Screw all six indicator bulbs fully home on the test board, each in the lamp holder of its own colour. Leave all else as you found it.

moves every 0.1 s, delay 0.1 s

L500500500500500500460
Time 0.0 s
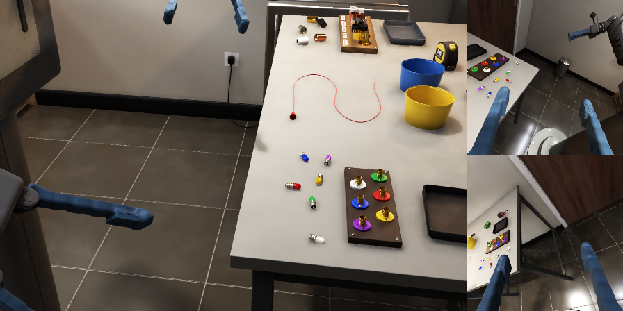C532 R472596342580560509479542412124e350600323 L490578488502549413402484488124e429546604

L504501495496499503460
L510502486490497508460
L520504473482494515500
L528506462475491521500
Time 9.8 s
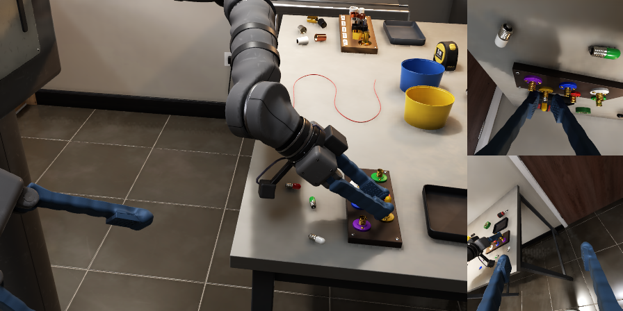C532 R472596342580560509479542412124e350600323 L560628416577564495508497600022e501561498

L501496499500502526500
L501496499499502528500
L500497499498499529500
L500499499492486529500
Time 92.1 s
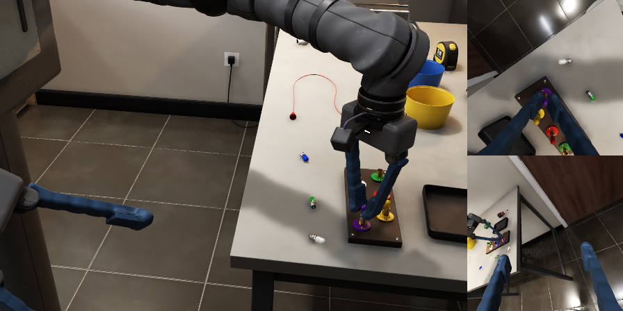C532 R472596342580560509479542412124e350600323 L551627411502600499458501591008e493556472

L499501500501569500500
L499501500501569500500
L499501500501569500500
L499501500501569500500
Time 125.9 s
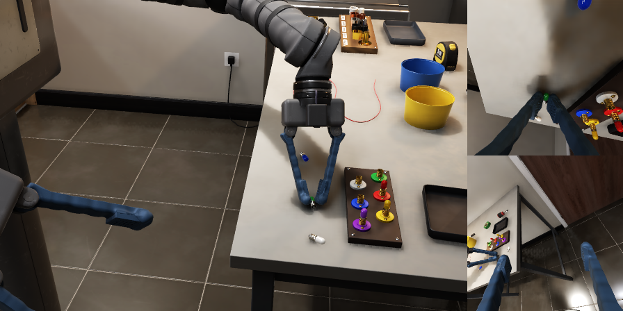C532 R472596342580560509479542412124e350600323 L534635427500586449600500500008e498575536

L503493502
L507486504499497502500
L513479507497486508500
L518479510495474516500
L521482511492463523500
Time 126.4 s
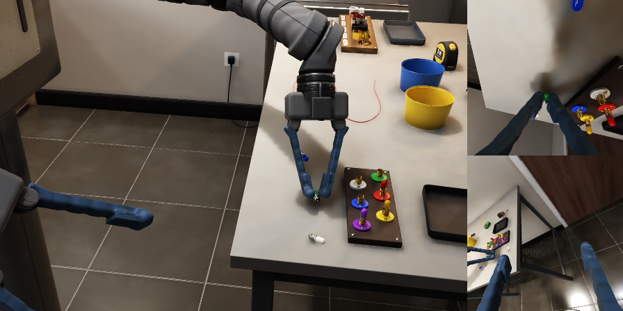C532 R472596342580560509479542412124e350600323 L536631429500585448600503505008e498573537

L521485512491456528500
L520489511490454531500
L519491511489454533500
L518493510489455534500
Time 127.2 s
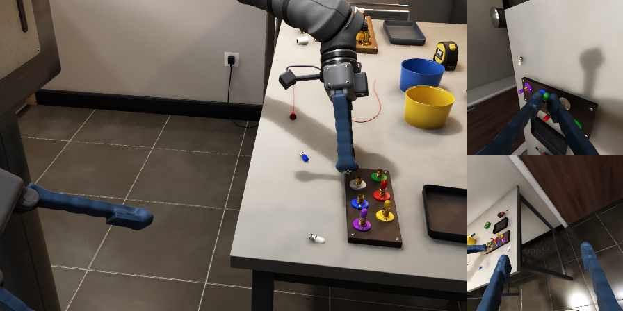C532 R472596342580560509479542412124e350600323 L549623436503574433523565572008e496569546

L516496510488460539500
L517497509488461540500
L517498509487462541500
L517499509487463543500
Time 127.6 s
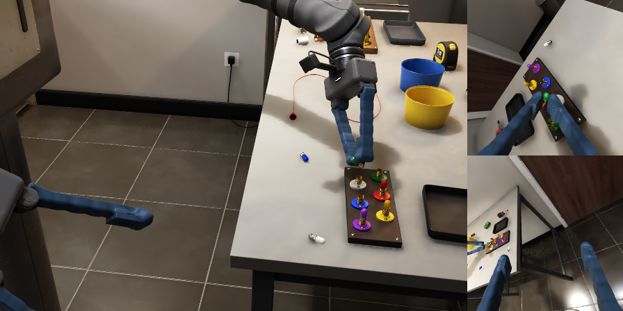C532 R472596342580560509479542412124e350600323 L555622439505566425456569558008e496569548

L516499510487464543500
L516500509487466543500e497514502
L515502509488469541500e495524500
L514506508489476534500e495530497
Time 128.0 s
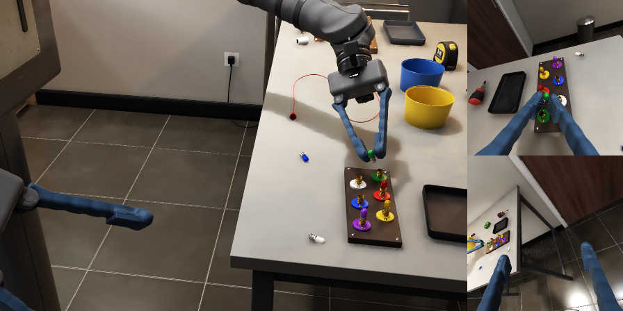C532 R472596342580560509479542412124e350600323 L562622442507557418406531514008e494573549

L511508506492482526500e496523496
L507507504495489515500
hold
hold
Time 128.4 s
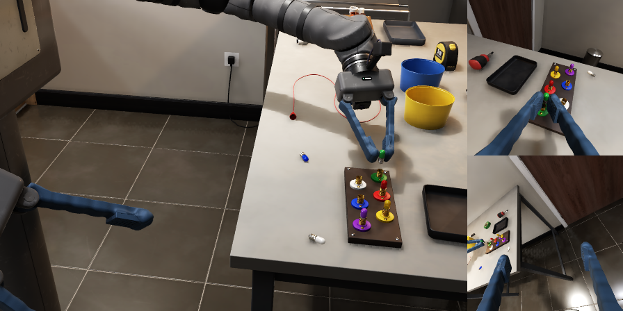C532 R472596342580560509479542412124e350600323 L566624444508552415400503493008e493579548

L500500500500500500500
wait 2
L500503499
L500505499
L500508499
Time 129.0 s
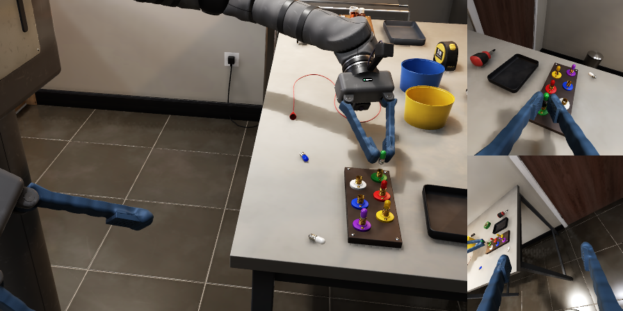C532 R472596342580560509479542412124e350600323 L566624444508552415400502492008e493579548

L500507500
L500507500
L500505500500500500514
hold
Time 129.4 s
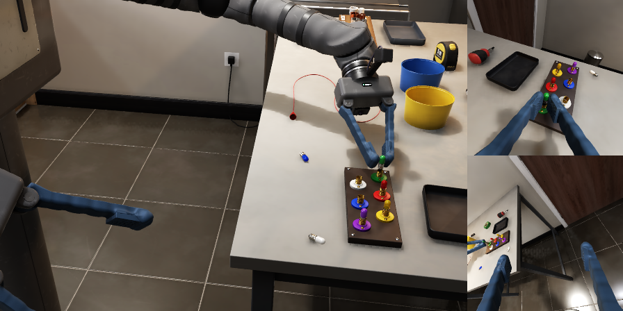C532 R472596342580560509479542412124e350599323 L566627444508552415400502492008e493580547

hold
hold
L500500500
hold
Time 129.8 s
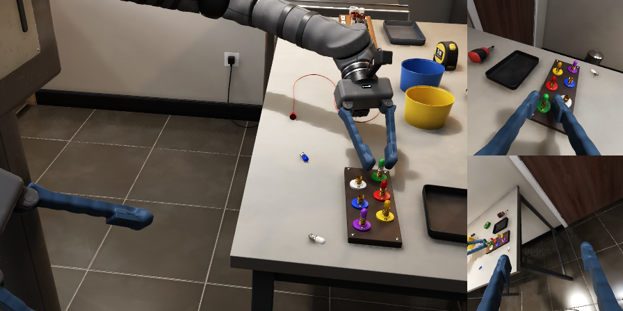C532 R472596342580560509479542412124e350599323 L566627444508552415400502492022e493581547

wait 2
L500499500509500501500
L500498500518500502500
L500496498527500503500
L499497499532500504500
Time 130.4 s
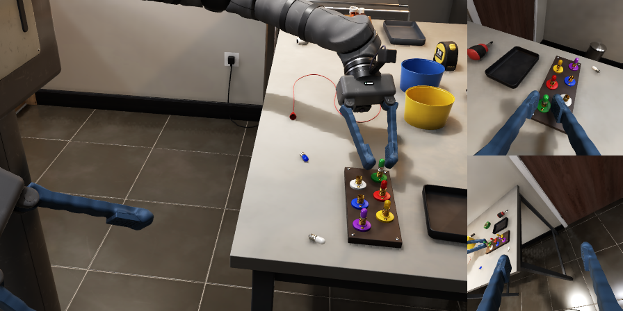C532 R472596342580560509479542412124e350599323 L566627444507562422400502492022e495577546

L500497500535500504500
L501498501536502503500
L501500501538515497500
L501501500538528493500
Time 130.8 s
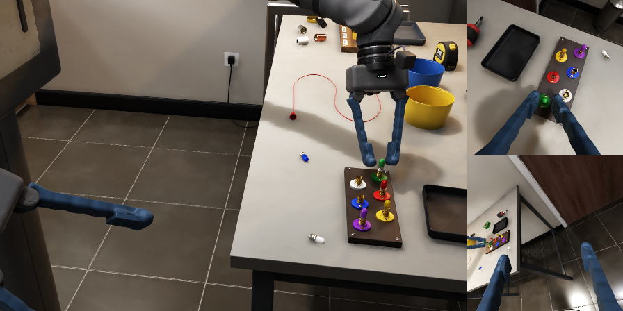C532 R472596342580560509478542412124e350599322 L566626444503590457400502497022e502557527

L500502499538529496500
L500502499535519500478
L499502499525508501500
hold
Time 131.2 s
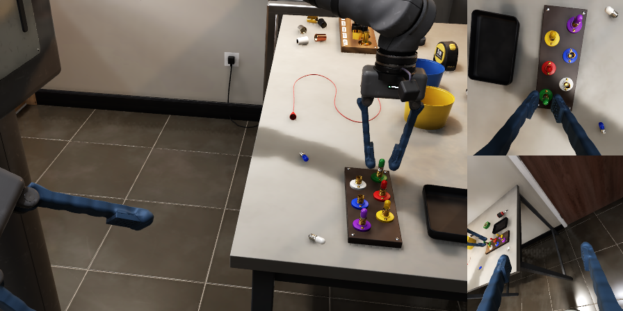C532 R472596342580560509478542412124e350599322 L566627444500600493403502524022e502554505

L499500501505501500500
hold
hold
hold
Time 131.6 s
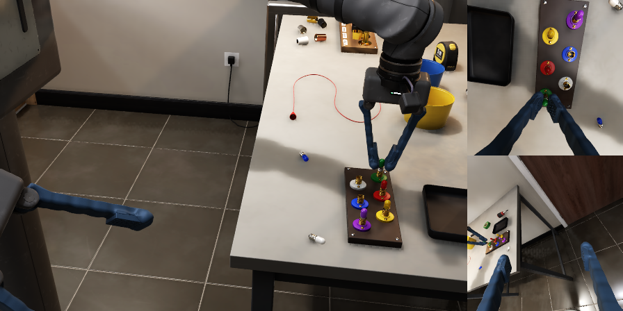C532 R472596342580560509479542412124e350599322 L566627444500600500403500525008e501554496

L500500500
hold
hold
hold
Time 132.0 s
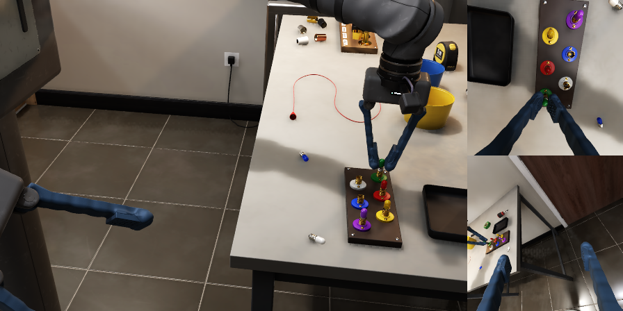C532 R472596342580560509479542412124e350599323 L566627444500600500403500526008e501554495

L500500500500523500500
L500501500500546500500
L500501500500564500500e500504502
L500501500500568500500
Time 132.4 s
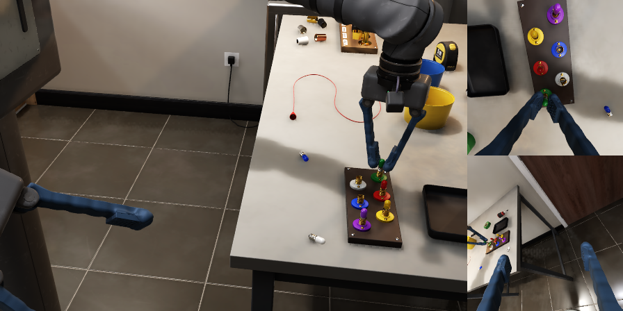C532 R472596342580560509479542412124e350600323 L566627444500600500417500555008e501555496

L500501500500568500500
L500501500500568500500
L500501500500568500500
L501501500500569500500
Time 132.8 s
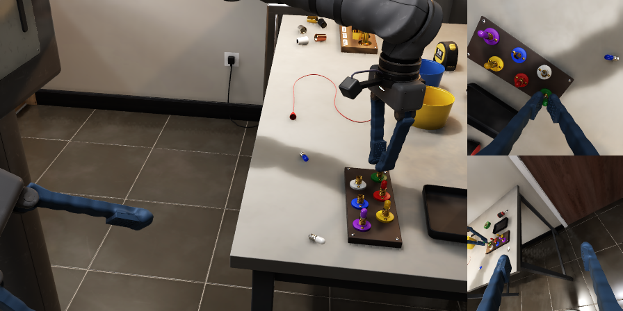C532 R472596342580560509479542412124e350600323 L566627444500600500494500600008e501557497

L501501500500569500500e499505497
L501501500500569500500
L500501500500569500500
L500501499500569500500
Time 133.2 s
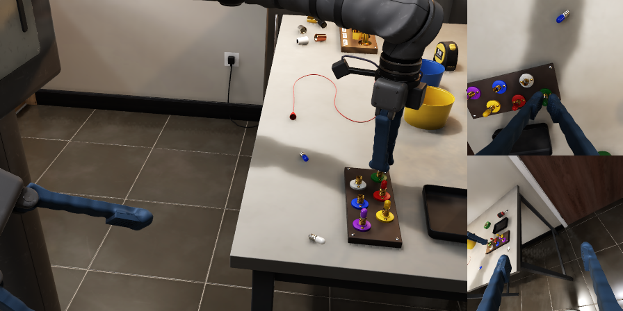C532 R472596342580560509479542412124e350600323 L566627444500600500570500571008e501560496

L500501499500569500500
L500501499500568500500
L500501499500568500500e500503500
L500501499500568500500
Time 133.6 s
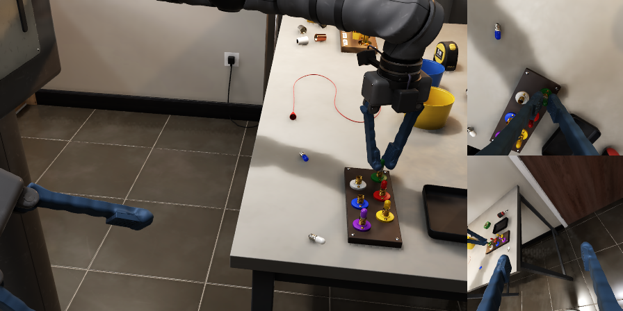C532 R472596342580560509479542412124e350599323 L566627444500600500600500496008e501562496

L500501499500569500500
L500501499500569500500
L500501499499569500500
L500501499499569500500
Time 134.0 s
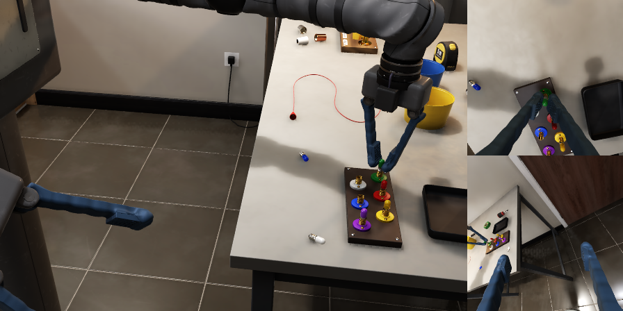C532 R472596342580560509479542412124e350599323 L566627444500600500564501423008e500563495

L500501499499569500500
L499501499500569500500e500503501
L499501499500568500500
L499501500500568500500
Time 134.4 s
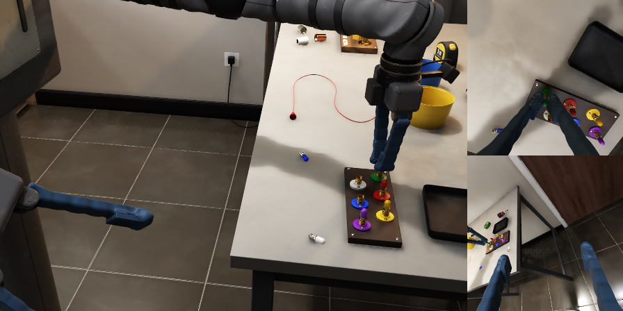C532 R472596342580560509479542412124e350599323 L566627444500600501486501401008e500565495

L499501500499569500500
L499501500499565500510
L499501500500546500508
hold
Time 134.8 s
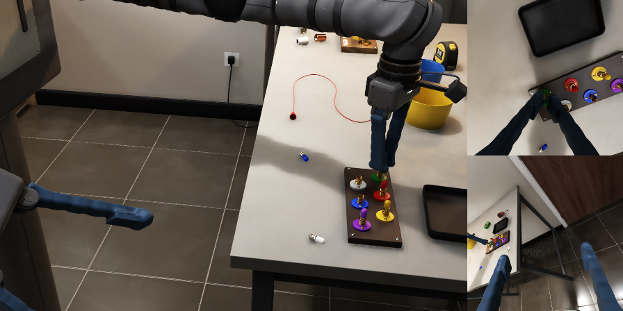C532 R472596342580560509479542412124e350600323 L566627444500600500422500438012e500567496

L500500500
L501500500500497501500
L500500500500477501500
L500500500500455500500e501494501
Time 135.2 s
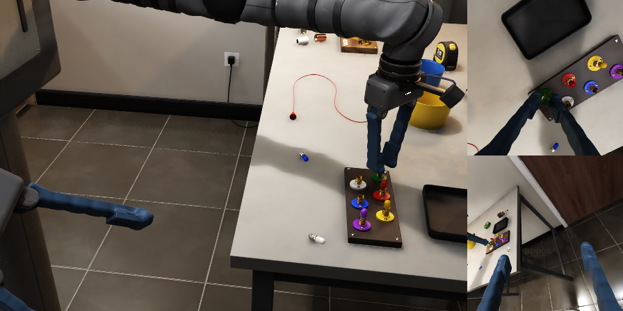C532 R472596342580560509479542412124e350599323 L566628444500600500420500440016e500567495

L500500500500438500500
L501499501500432500500
L500500500500431500500
L500500500500432500500
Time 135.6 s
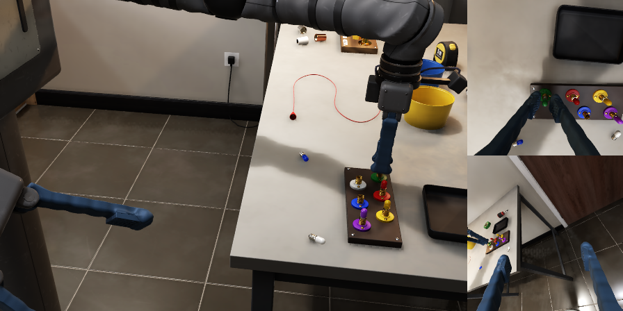C532 R472596342580560509479542412124e350599323 L566627444500600500479500402016e500565495

L500500500500432500500
L500500500500431500500e501494502
L500500500500431500500e501493502
L500500500500431500500e501492502
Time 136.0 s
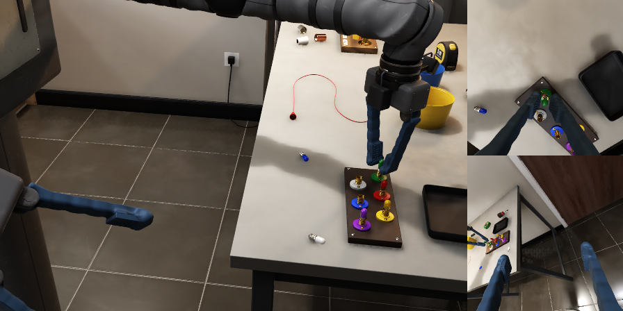C532 R472596342580560509479542412124e350599323 L566628444500600500558500418016e500564496

L500499500500432500500
L500500500500432500500
L500500500500431500500
L500500500500431500500
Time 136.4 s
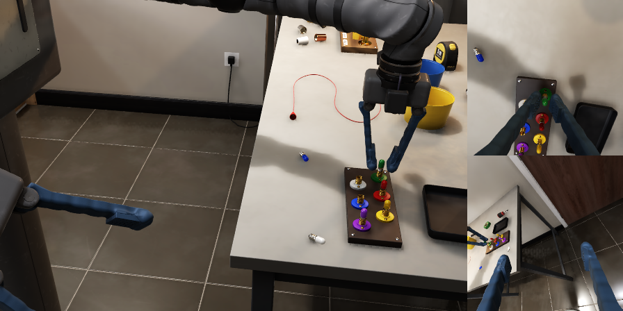C532 R472596342580560509479542412124e350599323 L566628444500600500600500498016e501562496

L499500500500431500500
L499500500500432500500e500492500
L500500500500432500500
L500500500499431500500
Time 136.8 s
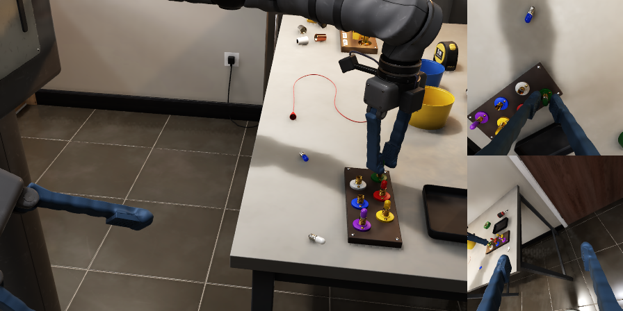C532 R472596342580560509479542412124e350599323 L566628444500600501576499565016e501561496

L500499500499431500500
L500500500499431500500
L500500500500432501500
L500500500500432501500e500492497
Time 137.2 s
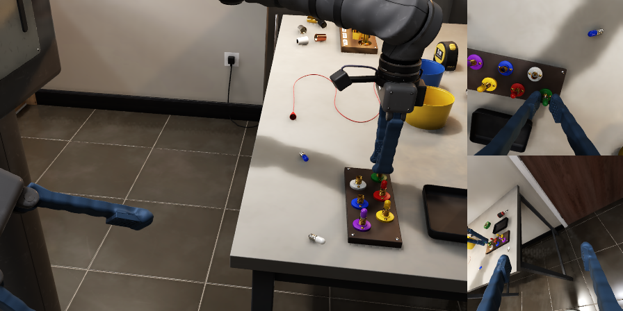C532 R472596342580560509479542412124e350599323 L566628444500600500492500600016e501558496

L500500500500431500500e500491498
L500499500500431500500e500490500
L500500500500431500500
L500500500500435500500
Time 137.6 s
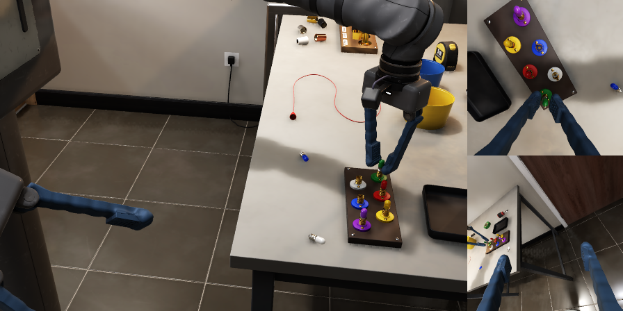C532 R472596342580560509479542412124e350599323 L566627443500600500421500561016e501555495

L500500500500455500500
L500500500500477500500
hold
L500500500500499500484
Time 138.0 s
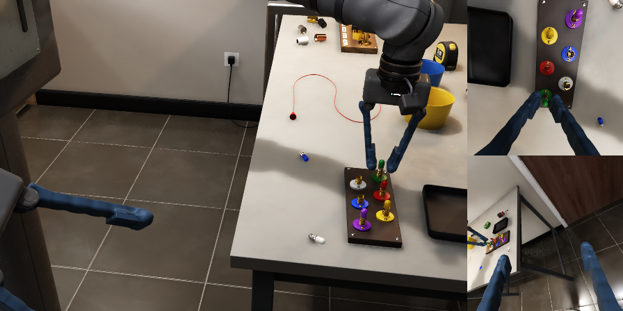C532 R472596342580560509479542412124e350599323 L566627444500600500403500526016e501554495

hold
hold
hold
hold
hold
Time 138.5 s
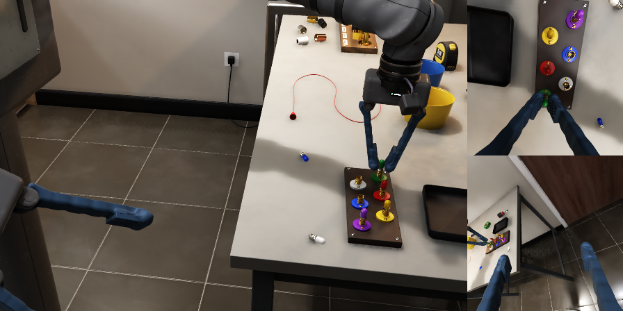C532 R472596342580560509479542412124e350599323 L566627443500600500403500526009e501554495

hold
hold
L500500501500523500500
L500500501500546500500
L500500501500564500500
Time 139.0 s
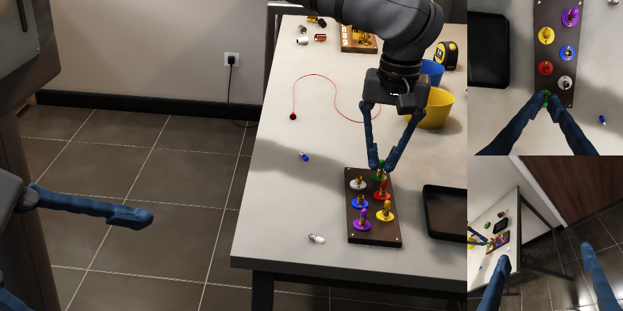C532 R472596342580560509479542412124e350600323 L566627443500600500412500547008e501555496

L500500500500567500500e500505501
L500500500500568500500e500504500
L501500500500568500500e500504500
L501500500500569500500e500506500
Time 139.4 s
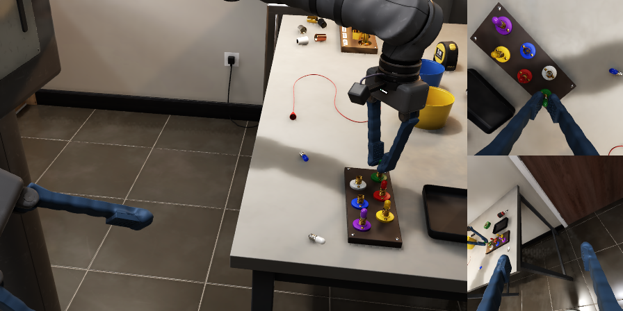C532 R472596342580560509479542412124e350600323 L566628444500600500464500593008e501556496

L501500500500569500500e500506500
L501500500500569500500
L501500500500568500500
L501500499500568500500
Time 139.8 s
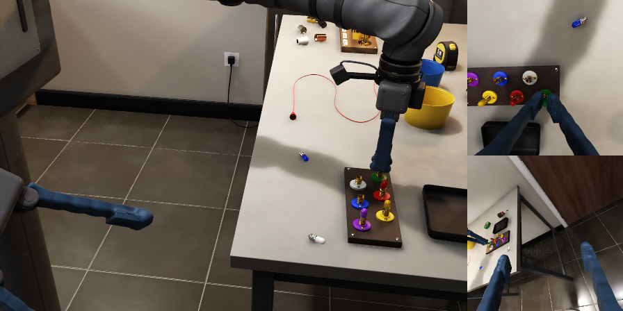C532 R472596342580560509479542412124e350599323 L566628444500600500545500589008e501559496

L501500499500568500500
L501500499500569500500
L500500499499569500500e500504501
L500500499499569500500e500503502
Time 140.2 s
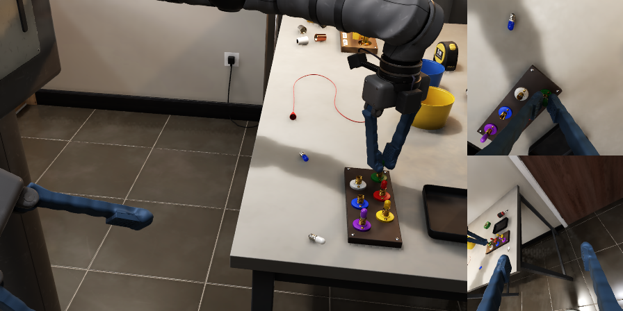C532 R472596342580560509479542412124e350600323 L566628444500600500599500517008e501562496

L500500499499569500500e500503502
L500500499500569500500
L500500499500569500500
L500500499500569500500
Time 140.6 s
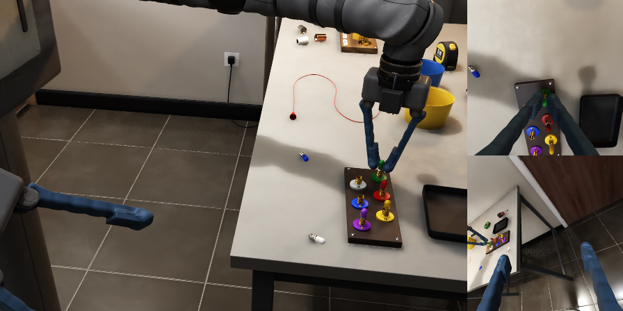C532 R472596342580560509479542412124e350600323 L566628444500600500585500447008e501563496

L499500499500568500500
L499500499500568500500
L499500499500568500500e500503501
L499500499499569500500e500502501
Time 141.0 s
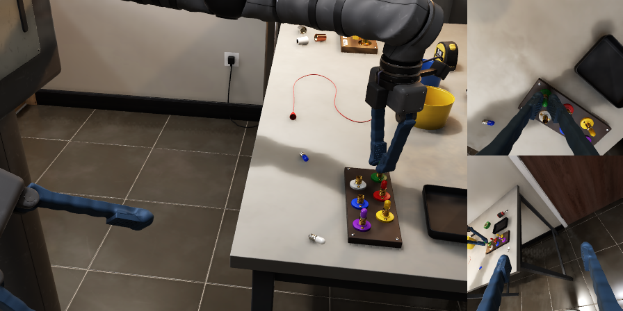C532 R472596342580560509479542412124e350600323 L566628444500600501518501402008e500565495

L499500500500569500500
L499500500500569501500
L499500500500565500510
L499500500500546501508
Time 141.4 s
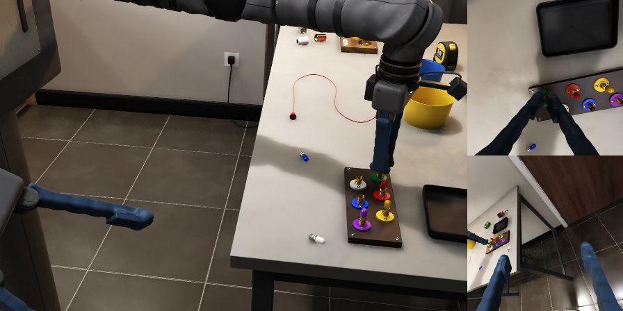C532 R472596342580560509479542412124e350599323 L566628444500600500432500427008e500567495

hold
L500500500500507500500
L500500500500497500500
L500500501500477500500
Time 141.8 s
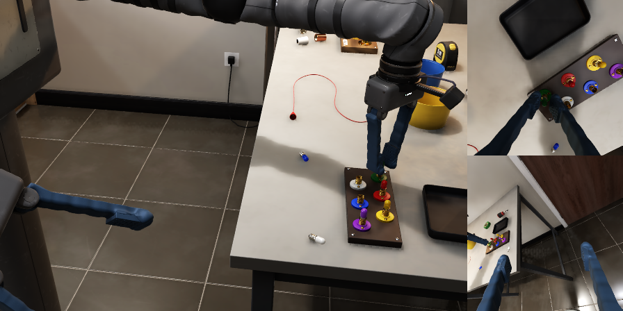C532 R472596342580560509479542412124e350599323 L566628443500600500418500443016e500567495

L500500500500454500500
L500500500500438500500e501494502
L500500500500433500500
L500499501500432500500
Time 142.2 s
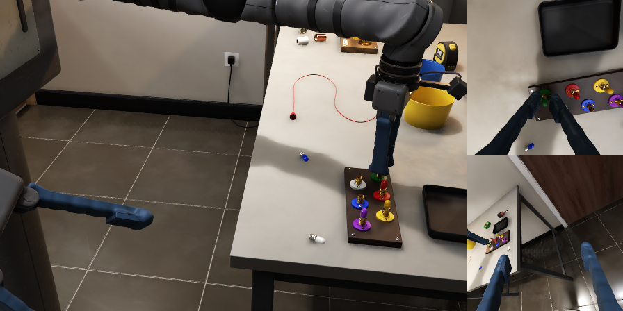C532 R472596342580560509479542412124e350599323 L566628444500600500459500409016e500566495

L500500500500431500500
L500500500500431500500
L500500500500431500500
L500500500500432500500e501493501
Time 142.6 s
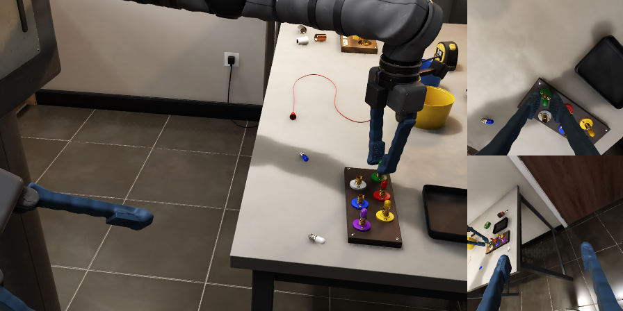C532 R472596342580560509479542412124e350599323 L566628444500600500540500408016e500565496

L500500500500431500500
L500500500500431500500
L500500500500431500500
L500500500500432500500
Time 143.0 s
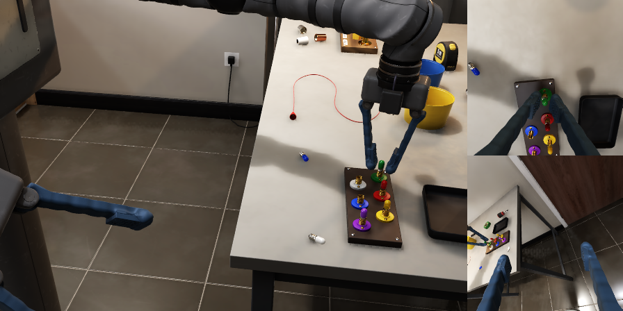C532 R472596342580560509479542412124e350599323 L566628444500600500595500468016e501563496

L500500500500432500500
L500500500500432500500e500492500
L500500500500431500500e500491500
L500499500500431500500
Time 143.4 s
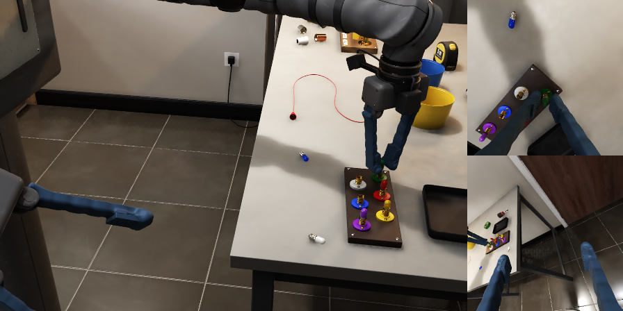C532 R472596342580560509479542412124e350599323 L566628444500600500588499548016e501561496

L500500500499431500500
L500499500499431500500
L500500500499431500500
L499500500500432500500
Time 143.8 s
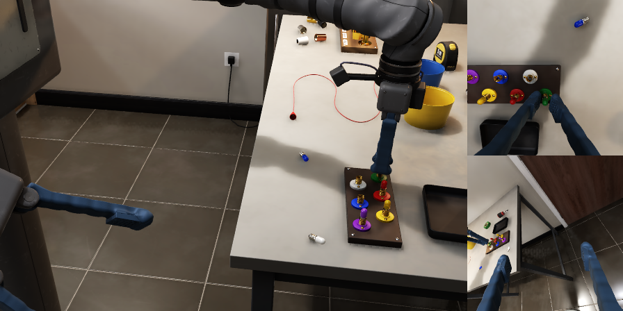C532 R472596342580560509479542412124e350599323 L566628444500600500513500599016e501559496

L499500500500432500500e500492498
L500500500500432500500e500491497
L500500500500431500500e500491497
L500500500499431500500e500493498
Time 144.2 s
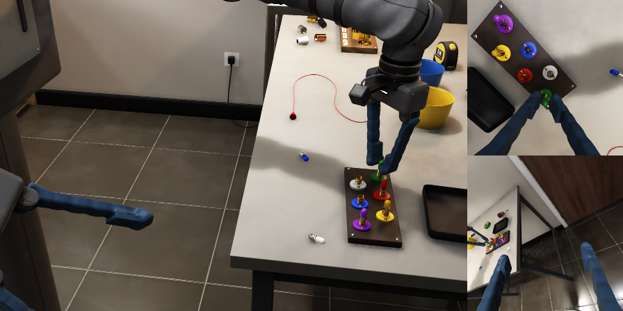C532 R472596342580560509479542412124e350599323 L566628444500600501436500577016e501556496

L500500500499435500500e500493499
L500499500499455500500
L500500500500477500500
hold
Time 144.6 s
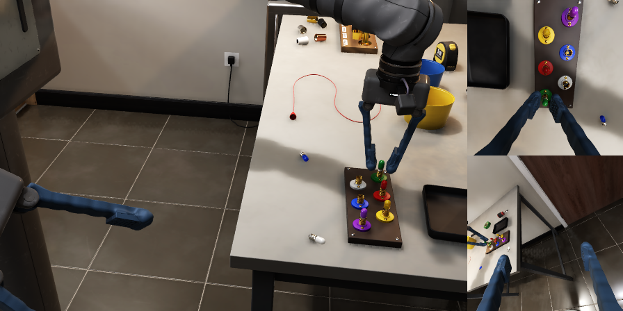C532 R472596342580560509479542412124e350599323 L566628444500600500404500528016e501554496

L500500500500499500484
L500500500500500500500
hold
hold
